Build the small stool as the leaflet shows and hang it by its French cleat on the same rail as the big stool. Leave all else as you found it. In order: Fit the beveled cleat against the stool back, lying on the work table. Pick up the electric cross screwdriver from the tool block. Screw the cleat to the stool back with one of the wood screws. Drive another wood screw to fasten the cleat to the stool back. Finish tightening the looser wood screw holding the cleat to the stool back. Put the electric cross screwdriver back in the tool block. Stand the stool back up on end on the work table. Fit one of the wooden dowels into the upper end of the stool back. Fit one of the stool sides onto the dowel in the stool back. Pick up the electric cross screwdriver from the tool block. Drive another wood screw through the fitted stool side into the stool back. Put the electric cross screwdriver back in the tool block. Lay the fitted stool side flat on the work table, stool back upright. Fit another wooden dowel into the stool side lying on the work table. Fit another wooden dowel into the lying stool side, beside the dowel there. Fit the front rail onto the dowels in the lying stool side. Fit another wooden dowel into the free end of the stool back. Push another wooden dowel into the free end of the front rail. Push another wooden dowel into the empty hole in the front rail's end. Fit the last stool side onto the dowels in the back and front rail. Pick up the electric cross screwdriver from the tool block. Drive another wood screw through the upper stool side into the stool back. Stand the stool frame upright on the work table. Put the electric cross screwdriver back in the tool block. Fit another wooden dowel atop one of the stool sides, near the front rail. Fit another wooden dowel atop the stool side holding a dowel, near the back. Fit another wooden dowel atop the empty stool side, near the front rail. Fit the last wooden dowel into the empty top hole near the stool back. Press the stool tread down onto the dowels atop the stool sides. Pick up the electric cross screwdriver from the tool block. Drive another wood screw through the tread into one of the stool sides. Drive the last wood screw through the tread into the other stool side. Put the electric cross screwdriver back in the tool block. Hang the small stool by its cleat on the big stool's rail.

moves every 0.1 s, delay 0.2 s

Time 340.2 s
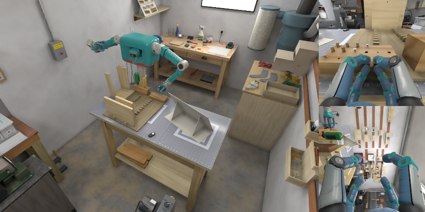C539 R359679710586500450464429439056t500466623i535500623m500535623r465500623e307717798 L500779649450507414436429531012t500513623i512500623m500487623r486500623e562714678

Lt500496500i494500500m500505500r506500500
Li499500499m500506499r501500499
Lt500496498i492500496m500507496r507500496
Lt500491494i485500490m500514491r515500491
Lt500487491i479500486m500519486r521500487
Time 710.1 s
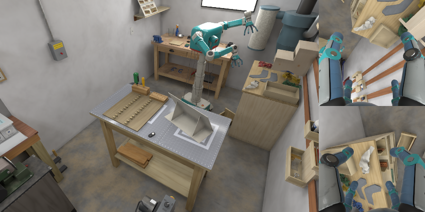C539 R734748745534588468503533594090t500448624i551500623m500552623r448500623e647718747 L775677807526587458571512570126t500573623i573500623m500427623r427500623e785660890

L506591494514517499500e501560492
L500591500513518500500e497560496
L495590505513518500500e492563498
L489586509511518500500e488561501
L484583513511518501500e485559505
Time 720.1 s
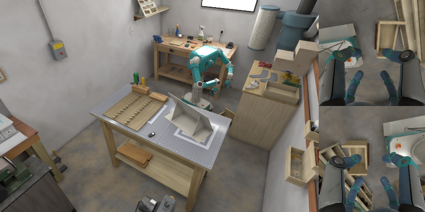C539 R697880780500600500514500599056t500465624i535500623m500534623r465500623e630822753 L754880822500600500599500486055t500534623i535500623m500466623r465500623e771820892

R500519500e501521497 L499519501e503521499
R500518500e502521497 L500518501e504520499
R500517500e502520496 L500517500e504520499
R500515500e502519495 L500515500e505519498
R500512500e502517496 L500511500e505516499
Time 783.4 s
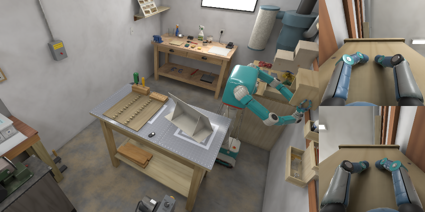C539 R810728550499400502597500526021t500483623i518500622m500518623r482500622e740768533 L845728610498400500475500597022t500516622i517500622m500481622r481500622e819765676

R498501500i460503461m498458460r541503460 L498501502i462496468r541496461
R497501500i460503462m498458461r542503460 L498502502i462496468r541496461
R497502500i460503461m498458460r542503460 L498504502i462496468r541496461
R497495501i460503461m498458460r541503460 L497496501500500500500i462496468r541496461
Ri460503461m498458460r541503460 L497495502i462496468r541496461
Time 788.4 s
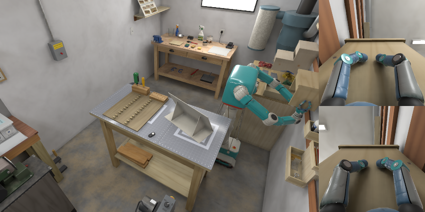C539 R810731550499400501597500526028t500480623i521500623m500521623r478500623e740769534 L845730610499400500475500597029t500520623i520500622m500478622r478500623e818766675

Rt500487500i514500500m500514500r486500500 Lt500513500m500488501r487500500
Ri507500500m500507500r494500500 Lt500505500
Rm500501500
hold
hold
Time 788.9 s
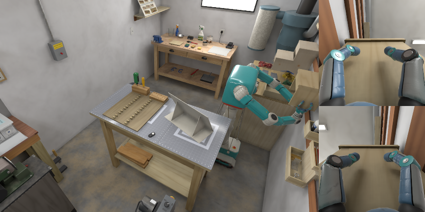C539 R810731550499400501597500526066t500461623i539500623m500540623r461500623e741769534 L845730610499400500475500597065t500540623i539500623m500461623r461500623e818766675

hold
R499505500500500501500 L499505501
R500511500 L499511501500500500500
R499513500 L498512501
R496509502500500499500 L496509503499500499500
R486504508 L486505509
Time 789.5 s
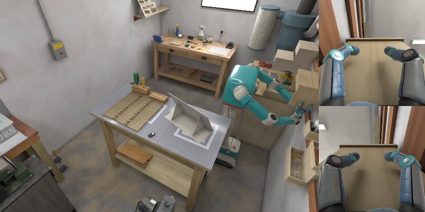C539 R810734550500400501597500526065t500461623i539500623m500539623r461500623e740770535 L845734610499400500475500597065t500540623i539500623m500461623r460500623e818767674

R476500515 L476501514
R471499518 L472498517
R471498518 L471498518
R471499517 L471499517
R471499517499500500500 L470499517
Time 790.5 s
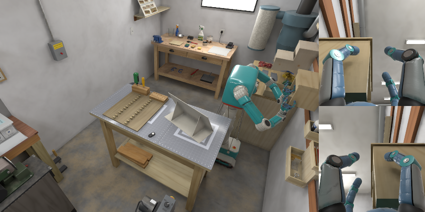C539 R785736565500400501597500525065t500461623i539500623m500539623r461500623e725778526 L820736625499400501475501597065t500540623i539500623m500461623r460500623e819774694

R474487516 L474487515
R476483515 L476483514
R478482513 L478482513
R483485510 L483485511
R488490507 L488490507e502496504
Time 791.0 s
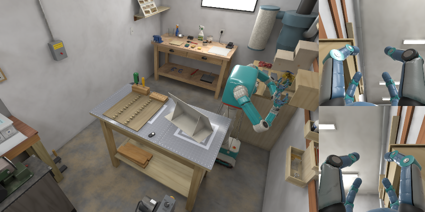C539 R771731573499400501597500525065t500461623i539500623m500539623r461500623e719779522 L806730633498400501475501597065t500540623i539500623m500461623r460500623e819775703

R494494504 L494495503
hold
hold
hold
R499499500
hold
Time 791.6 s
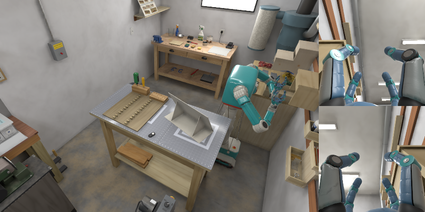C539 R767727575499400501597500525065t500461623i539500623m500539623r461500623e718778521 L802727635498400501475501597065t500540623i539500623m500461623r460500623e820773705

hold
R499500501
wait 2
R499498500
B499500500
B491500500
B476500500
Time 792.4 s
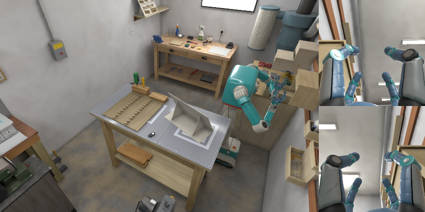C539 R767727575499400501597500525065t500461623i539500623m500539623r461500623e718778521 L802727635498400501475501597065t500540623i539500623m500461623r460500623e820773705

L495497503 B462500500
B454500499
B451500499
B455500499
B464500499
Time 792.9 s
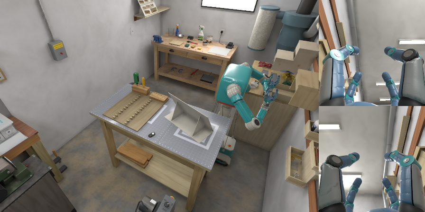C539 R751727584499400501597499525065t500461623i539500623m500539623r461500623e704778528 L786727644498400501475501597065t500540623i539500623m500461623r460500623e807773712

B479500499
hold
hold
hold
hold
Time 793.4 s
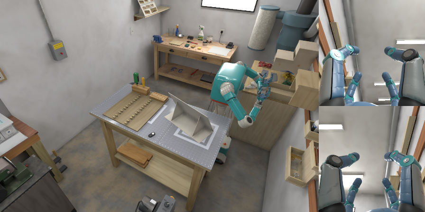C539 R740727589499400501597500525065t500461623i539500623m500539623r461500623e691778535 L775727650498400501475501597065t500540623i539500623m500461623r460500623e794773719

hold
hold
B500500500
hold
hold
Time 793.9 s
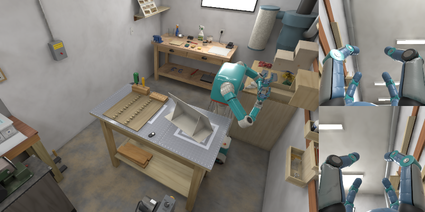C539 R740727590499400501597500525065t500461623i539500623m500539623r461500623e691778536 L775727650498400501475501597065t500540623i539500623m500461623r460500623e794773719

hold
hold
hold
hold
hold
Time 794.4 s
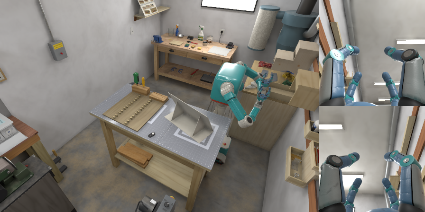C539 R740727590499400501597500525065t500461623i539500623m500539623r461500623e691778536 L775727650498400501475501597065t500540623i539500623m500461623r460500623e794773719

hold
hold
hold
hold
hold
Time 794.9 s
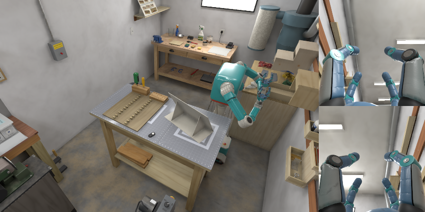C539 R740727590499400501597500525065t500461623i539500623m500539623r461500623e691778536 L775727650498400501475501597065t500540623i539500623m500461623r460500623e794773719

done
